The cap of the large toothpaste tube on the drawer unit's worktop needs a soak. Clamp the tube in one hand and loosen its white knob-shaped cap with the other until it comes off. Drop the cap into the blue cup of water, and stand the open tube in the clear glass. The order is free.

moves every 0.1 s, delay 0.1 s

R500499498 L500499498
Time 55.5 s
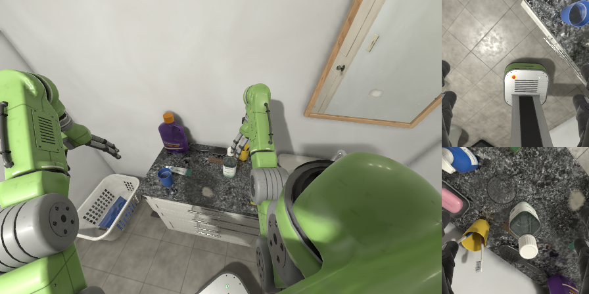C546 R529631381500600500417500444126t518426647i518574647m482574647r482426647e532596308 L391604336500600500583500556126t518574647i518426647m482426647r482574647e423568271

R495500499500499500500t500506500i500494500m500494500r500506500
R488502501500497500500t500512500i500489500m500489500r500511500
R478504503501494501500t500511500i500489500m500489500r500511500
R469506505501492501500t500509499i500490499m500490499r500510499
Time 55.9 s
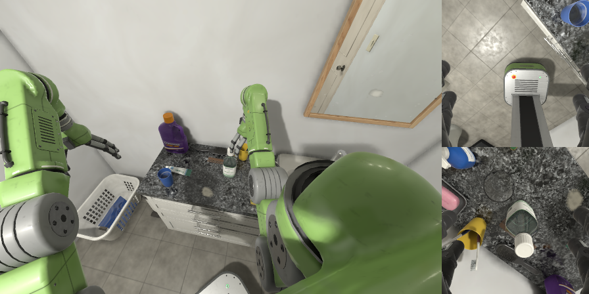C545 R526632381500600500419500442113t518435647i518565647m482565647r482435647e531597309 L391604336500600500583500556126t518574647i518426647m482426647r482574647e422568271

R460509506501490501500t500506500i500489500m500489500r500511500
R454510507502488501500t500505500i500489500m500489500r500511500e482507509
R450511508502487501500t500505500i500488500m500488500r500512500e481502509
R450511508502487502500t500507500i500489500m500489500r500511500e480499511
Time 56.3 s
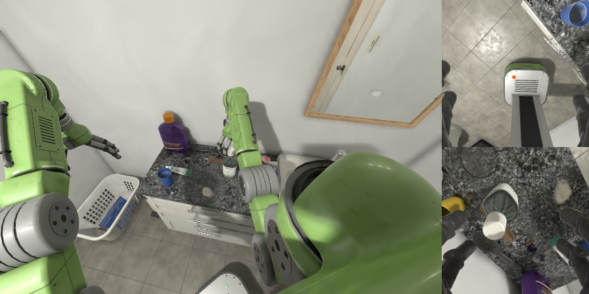C546 R508637385499600501429500429092t518444647i518551647m482551647r482448647e525600312 L391604336500600500583500556126t518574647i518426647m482426647r482574647e423568271

R449511508502487502500t500508500i500489500m500489500r500511500e479500510
R449511508502487502500t500508500i500495500m500495500r500505500
R449511509502487502500t500509500i500495500m500495500r500505500
R450511509502487503500t500509500
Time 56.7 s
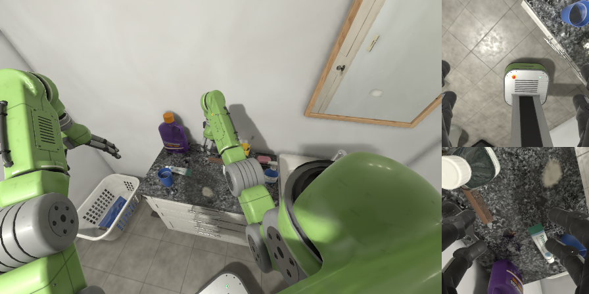C546 R486642389497600502444500417071t518454647i518541647m482541647r482459647e516599317 L391604336500600500583500556126t518574647i518426647m482426647r482574647e423568271

R450512509502487503500t500501500i500492499m500492499r500508499 L500500498
R450511508502487503500t500513498i500477495m500477495r500523495
R450511508502487503500t500504500i500496500m500496500r500504500
R450511509502487503500t500501500i500508501m500508501r500492501
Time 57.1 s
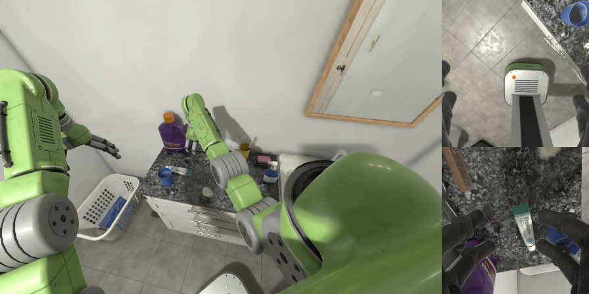C546 R465647393494600502461499408045t518465646i518526644m482526644r482474644e505599323 L391604336500600500583500556126t518574647i518426647m482426647r482574647e423568270

R454510508502488502500i500513502m500513502
R459508507502489502500
R467507505502491503500t500499500
R477504504502494503500
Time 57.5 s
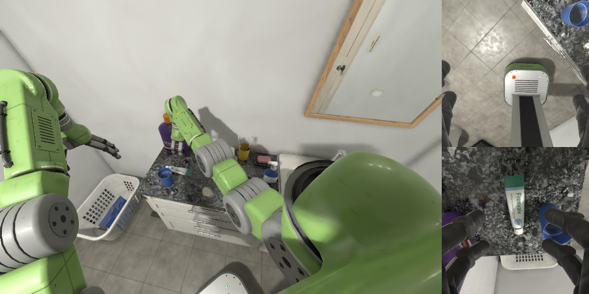C546 R446652397492600501478499402059t518463646i518537647m482537647r482462646e494593330 L391604336500600500583500556126t518574647i518426647m482426647r482574647e423568270

R488502502501497502500
R496500500501499501500
hold
hold
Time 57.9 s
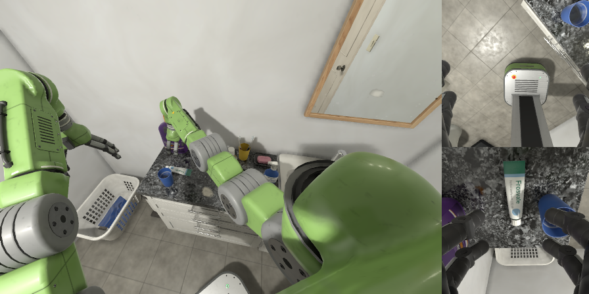C546 R440653398490599502482500402060t518462646i518538646m482538646r482462646e490589332 L391604336500600500583500556126t518574647i518426647m482426647r482574647e423568270

hold
hold
R501499497
R502498496
hold
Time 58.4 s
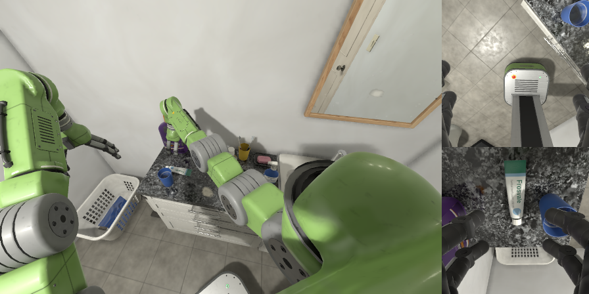C546 R440653398490599502482500402060t518462646i518538646m482538646r482462646e490590332 L391604336500600500583500556126t518574647i518426647m482426647r482574647e423568270

hold
hold
R501501498 L501501498
R501506498e499504502 L501506498e498508502
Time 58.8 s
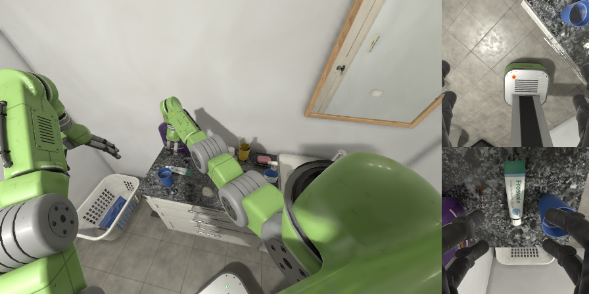C546 R441653398490599502482500402060t518462646i518538646m482538646r482462646e490590332 L391604336500600500583500556126t518574647i518426647m482426647r482574647e423568270

R501513498e499512502 L500513498e498515503
R501520498e499518502 L500521499e498521503
R501524498e499521502 L500525499e499526502
R501525498e499522502 L501526499e499527502
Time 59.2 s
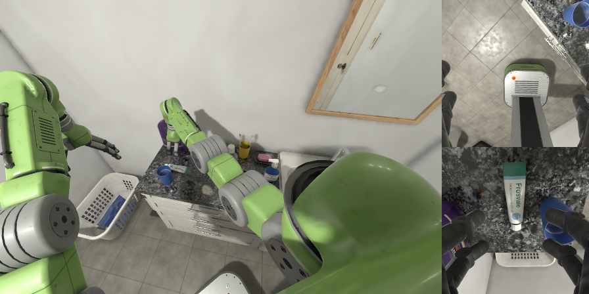C546 R440654398490599502482500402060t518462646i518538646m482538646r482462646e490589332 L391605336500600500583500556126t518574647i518426647m482426647r482574647e423568270

R501524498e499522502 L501524498e499525502
R501522498e499521502 L501522498e499523502
R502521498e499521502 L501522498e499523502
R502520498e499520502 L501521498e498523502
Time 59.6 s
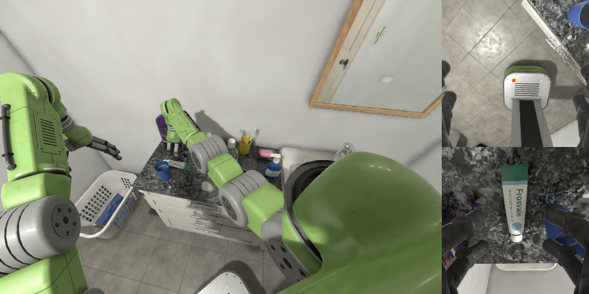C546 R441655398490599502482500402060t518462646i518538646m482538646r482462646e490591332 L391606336500600500583500556126t518574647i518426647m482426647r482574647e423570270

R501521498e499520502 L501521498e498523502
R501521498e498520502 L500521498e498522502
R501519498e499519502 L500519498e498520502
R501512498e499516502 L500513499e498515503
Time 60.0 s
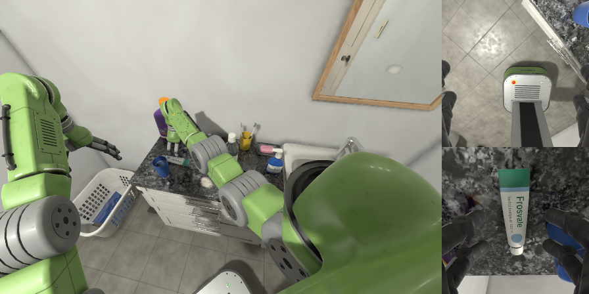C546 R441655398490599502482500402060t518462646i518538646m482538646r482462646e490589332 L391606336500600500583500556126t518574647i518426647m482426647r482574647e423569270

R501505498 L501505499
hold
hold
hold
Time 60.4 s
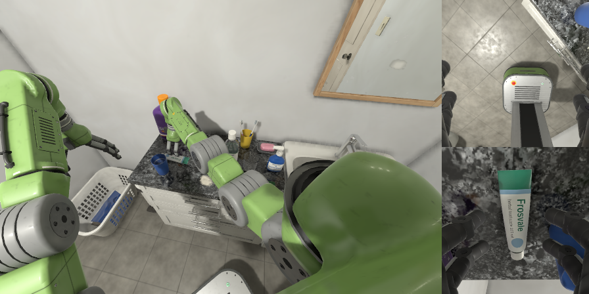C546 R441654398490599502482500402060t518462646i518538646m482538647r482462646e490591332 L391605336500600500583500556126t518574647i518426647m482426647r482574647e423569270

hold
R501505498 Lt500498500i500502500m500502500r500498500
R501511498 Lt500492500i500508500m500508500r500492500
R501516498 Lt500488500i500512500m500512500r500488500
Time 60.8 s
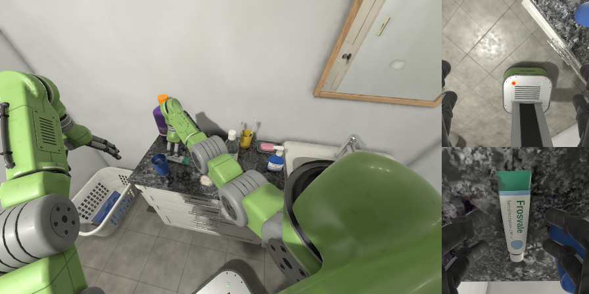C546 R441655398490599502482500402060t518462646i518538646m482538646r482462646e490591332 L391605336500600500583500556126t518572647i518428647m482428647r482572647e423569270

R501520499 Lt500489500i500511500m500511500r500489500
R501524499500499500500 Lt500492500i500511500m500511500r500489500
R501525498 Lt500495500i500511500m500511500r500489500
R502523498 Lt500495500i500511500m500511500r500489500
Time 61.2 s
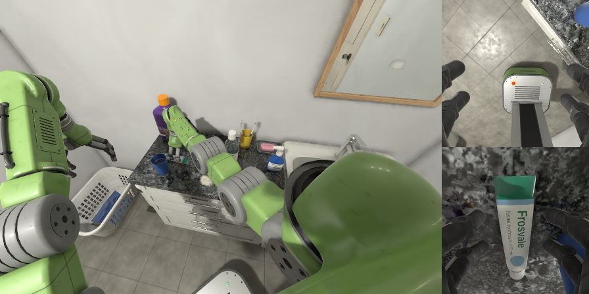C546 R440665398490599501483499401060t518462646i518538646m482538646r482462646e490593333 L391605336500600500583500556100t518559647i518443647m482443647r482557647e423569270

R502518498 Lt500494500i500511500m500511500r500489500
R501511498 Lt500493500i500511500m500511500r500489500
R501507497 Lt500492500i500511500m500511500r500489500
Lt500492500i500512500m500512500r500488500
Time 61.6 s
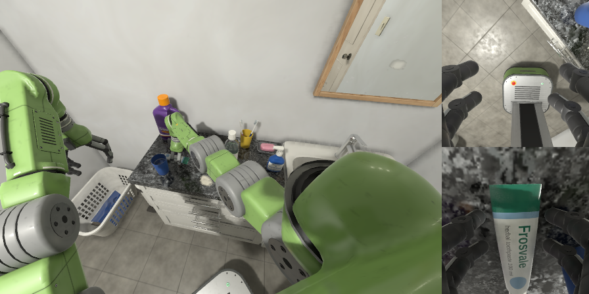C546 R441672398490599501483499401060t518462646i518538646m482538646r482462646e489593334 L391605336500600500583500556078t518551647i518456647m482456647r482544647e423569270

R502500497 Lt500491500i500512500m500512500r500488500
Lt500491500i500512500m500512500r500488500
Lt500490500i500506500m500506500r500494500
Lt500488500i500506500m500506500r500494500
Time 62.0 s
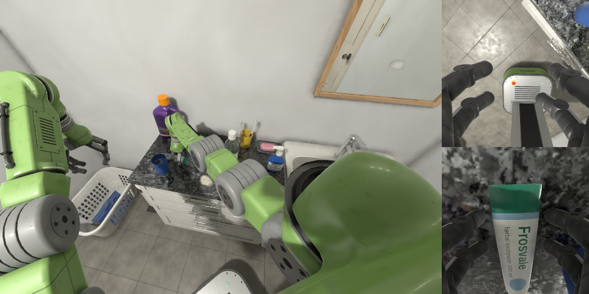C546 R440673399490599501483500401060t518462646i518538646m482538647r482462646e489592335 L391605336500600500583500556051t518538647i518471647m482471647r482529647e423569271

Lt500488500i500504500m500504500r500496500
L501499498t500496499i500508498m500508498r500492498
L501499497t500487496i500522493m500522493r500478493
Lt500497499i500503499m500503499r500497499
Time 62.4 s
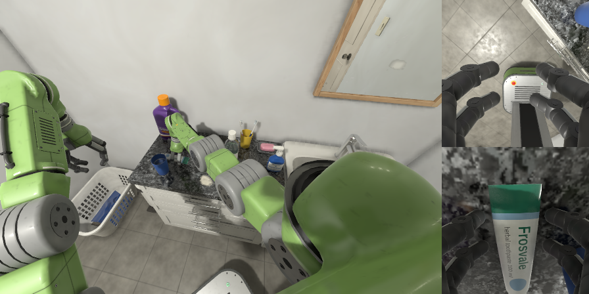C546 R440673399490599501483499401060t518462646i518538646m482538646r482462646e489592335 L391605336500600500583500556034t518528646i518478646m482478646r482522646e423569270

Lt500490498i500508498m500508498r500492498
Ri500501501 Lt500503502i500489503m500489503r500511503
hold
Rt500505500i500495500m500494500r500506500
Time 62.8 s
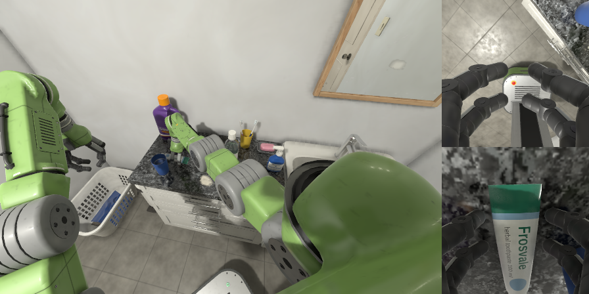C546 R440673399490599501483500401060t518462646i518538646m482538646r482462646e489592335 L391605336500600500583500556024t518521646i518482645m482482645r482518645e423569270

Rt500511500i500489500m500489500r500511500 Li500496501m500496501r500504501
Rt500512500i500488500m500488500r500512500
R502500498t500507500i500488500m500494500r500510500
Rt500505500i500495500m500499500r500505500
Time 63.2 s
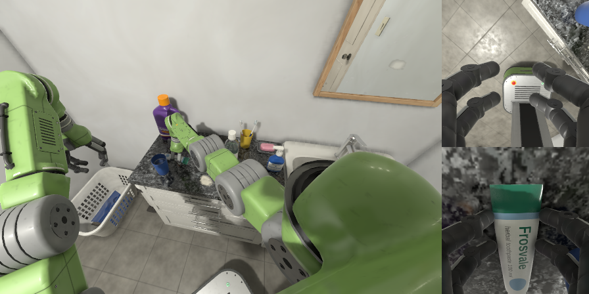C545 R440673399490599501483499401042t518473647i518530647m482528647r482472646e489592335 L391605336500600500583500556032t518524647i518476646m482476646r482524646e423569270

Rt500502499i500497499m500496499
Rt500506498i500490498m500490498r500507498
hold
hold
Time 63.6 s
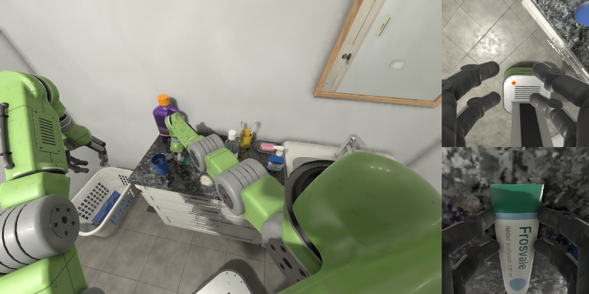C546 R440673399490599501483499401039t518474646i518529647m482527647r482475646e489592335 L391605336500600500583500556032t518524647i518476646m482476646r482524646e423569270

hold
hold
Ri500492498
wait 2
R504500497
R508500495
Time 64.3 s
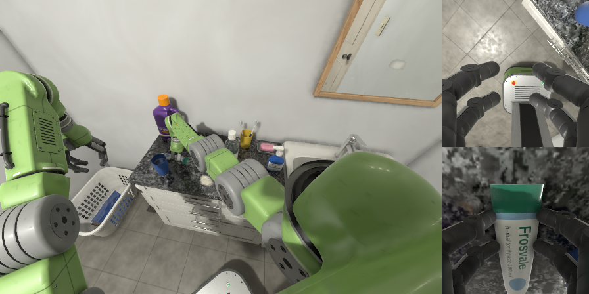C546 R440673399490599501483500401039t518474646i518529646m482527647r482475646e489592335 L391605336500600500583500556032t518524647i518476646m482476646r482524646e423569270

R513501493
R518501490
R523501488
R528501487
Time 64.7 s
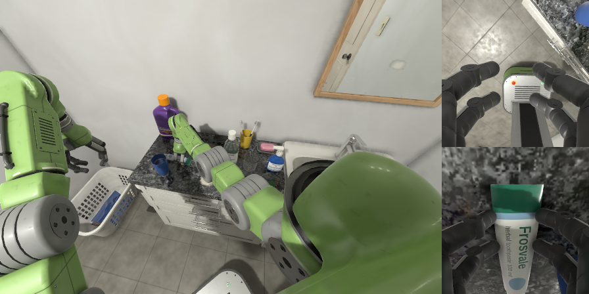C546 R446672396489599502483500401038t518474646i518528646m482526647r482475646e493601331 L391605336500600500583500556032t518524647i518476646m482476646r482524646e423569270

R528501488
R524501489
R520501491
R515501493
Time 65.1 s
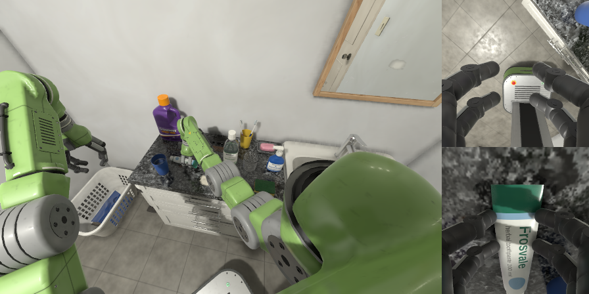C545 R457672392489599502483500401037t518474646i518527646m482526646r482475646e502612323 L391605336500600500583500556032t518524647i518476646m482476646r482524646e423569270

R509501495
hold
R502501498
hold
R502501498i500495500r500507498
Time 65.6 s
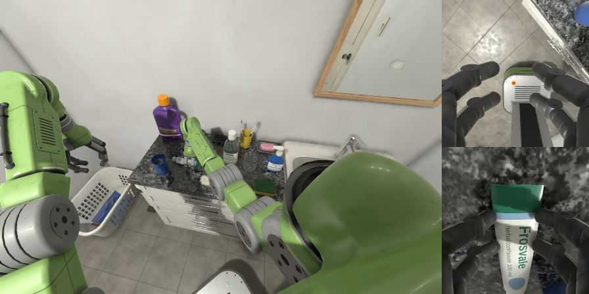C545 R459672391489599501483500401037t518474646i518527646m482526646r482475646e503613322 L391605336500600500583500556032t518524647i518476646m482476646r482524646e423569270

hold
Rt500503500i500497500m500497499r500504499
Rt500499500i500500499m500499500r500499500
Ri500501500m500501500
Rt500498500i500502500m500502500r500498500
Rt500498500i500503500m500503500r500498500
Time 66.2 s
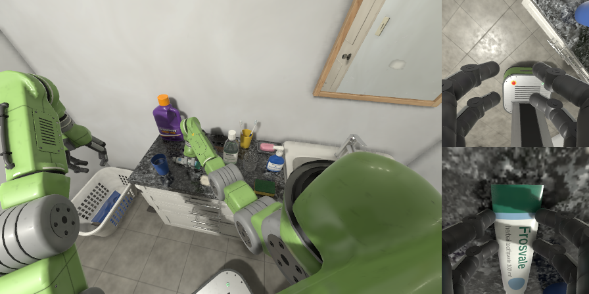C545 R459672391490599501483500401039t518473646i518528645m482527646r482473646e503613322 L391605336500600500583500556032t518524647i518476646m482476646r482524646e423569270

Rt500497500i500504500m500503500r500497500
Rt500492500i500510501m500509500r500491500
Rt500491500i500509501
Rt500491500i500506501
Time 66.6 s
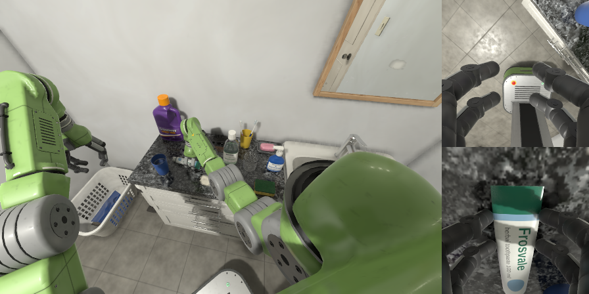C546 R459673391490599501483500401048t518469646i518533646m482531647r482469647e503613322 L391605336500600500583500556032t518524647i518476646m482476646r482524646e423569270

Rt500497500
R498499499i500503500
R493499500t500501500
R486498501i500503500
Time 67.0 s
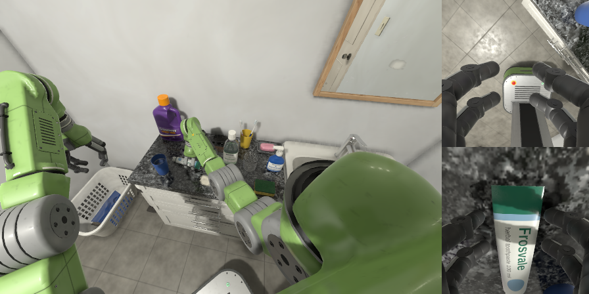C546 R459673391490599501483500401060t518462646i518537646m482536646r482464646e503613322 L391605336500600500583500556032t518524647i518476646m482476646r482524646e423569270

R480496502
R476495503i500499500
R475495503i500497500
R478495503
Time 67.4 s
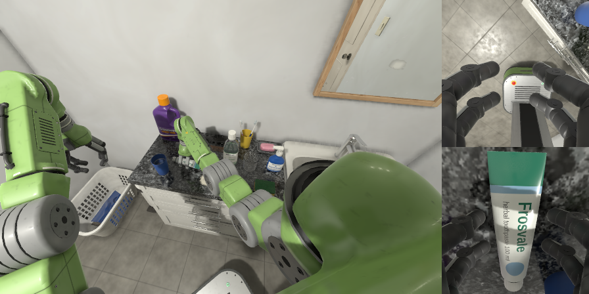C546 R450672392490599501483499401061t518462646i518539646m482537646r482463646e496607326 L391605336500600500583500556032t518524647i518476646m482476646r482524646e423569270

R484496502
R491497501
R496498499
hold
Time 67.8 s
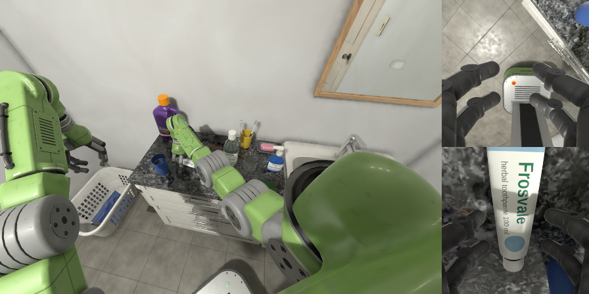C546 R443671394490599501483500401059t518462646i518537646m482537646r482463646e493603328 L391605336500600500583500556032t518524647i518476646m482476646r482524646e423569270

hold
hold
R501502499500503500500t500505500i500495500m500495500r500505500
R502504500500505500500
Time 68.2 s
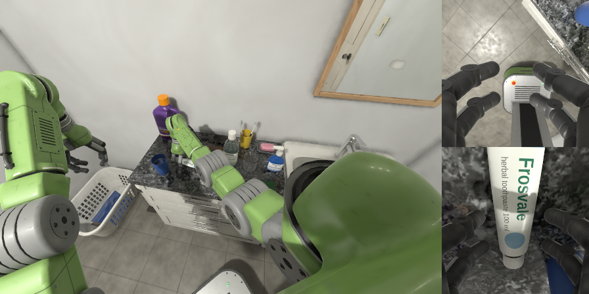C546 R443671394490599502483500402058t518463646i518537646m482536646r482464646e493603328 L391605336500600500583500556032t518524647i518476646m482476646r482524646e423569270

R502503499t500505500i500495500m500495500r500505500
Rt500505500i500495500m500495500r500505500
Ri500495500m500495500r500505500
Rt500504500i500495500m500495500r500505500
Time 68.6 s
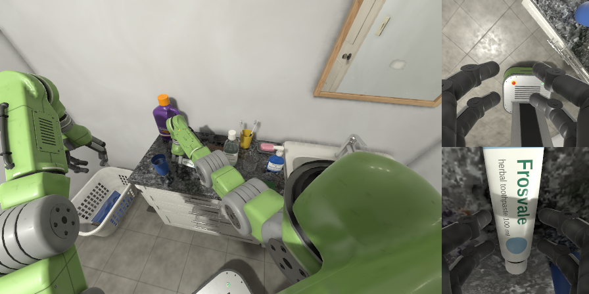C546 R443672394490599502479500402045t518470646i518531646m482530647r482470647e493603328 L391605336500600500583500556032t518524647i518476646m482476646r482524646e423569270

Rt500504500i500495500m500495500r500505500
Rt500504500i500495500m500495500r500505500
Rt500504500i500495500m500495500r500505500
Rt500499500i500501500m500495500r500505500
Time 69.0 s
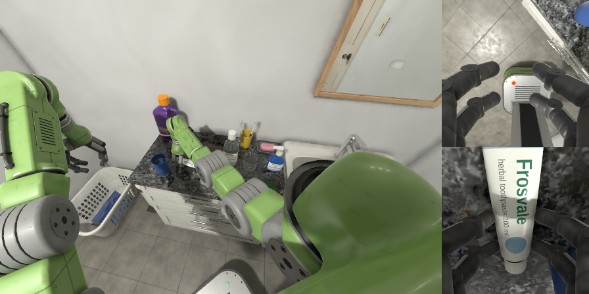C546 R443672394490599502479500402037t518474647i518527647m482524647r482475647e493603328 L391605336500600500583500556032t518524647i518476646m482476646r482524646e423569270

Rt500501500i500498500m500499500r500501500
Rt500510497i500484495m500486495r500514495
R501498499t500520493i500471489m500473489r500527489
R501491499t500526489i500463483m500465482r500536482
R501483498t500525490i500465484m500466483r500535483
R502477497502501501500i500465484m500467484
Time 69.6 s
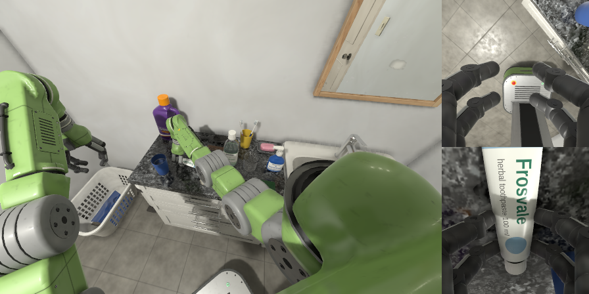C546 R443671394490599502479500402033t518475646i518525646m482521646r482478646e493603328 L391605336500600500583500556032t518524647i518476646m482476646r482524646e423569270

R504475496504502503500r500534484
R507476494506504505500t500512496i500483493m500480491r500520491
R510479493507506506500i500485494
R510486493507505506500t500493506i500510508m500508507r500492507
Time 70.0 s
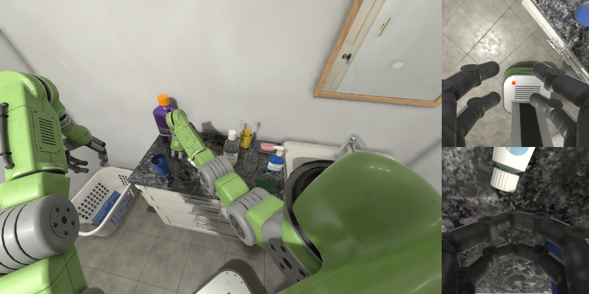C546 R445660393484598510474506404000t518492641i518502639m482505641r482495641e498610321 L391605336500600500583500556032t518524647i518476646m482476646r482524646e423569270

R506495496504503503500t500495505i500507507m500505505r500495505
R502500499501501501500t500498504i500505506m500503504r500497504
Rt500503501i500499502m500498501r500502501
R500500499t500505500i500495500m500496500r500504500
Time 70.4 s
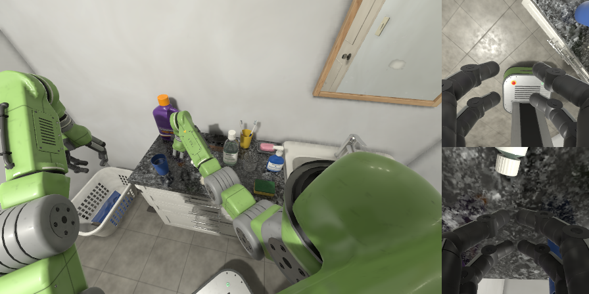C545 R447658392481597516470509405006t518487647i518509646m482510646r482490646e500613319 L391605336500600500583500556032t518524647i518476646m482476646r482524646e423569271

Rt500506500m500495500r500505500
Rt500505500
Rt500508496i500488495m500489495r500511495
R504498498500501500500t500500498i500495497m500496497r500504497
